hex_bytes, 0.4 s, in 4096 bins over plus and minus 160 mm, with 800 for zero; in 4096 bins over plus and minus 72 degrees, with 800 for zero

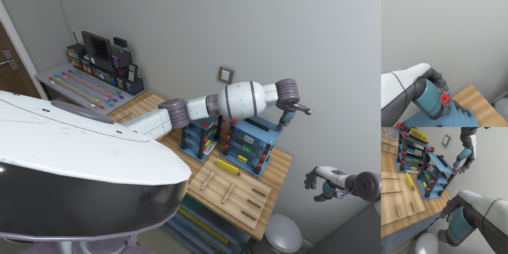R 522 694 415, 0 100 1, -3 -1 100, 31, tips 22 32 153, 33 84 154, 9 83 154. L 469 618 720, 0 100 0, -63 0 -78, 34, tips 21 -31 153, 33 -85 155, 9 -85 155. Base. Camera 890, 3 67 74, 100 -5 0

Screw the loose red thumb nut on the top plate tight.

800800800800800800BE08008008008008008008008008007F57FF834800800800CEF8017B980A80086A801800855800800800800
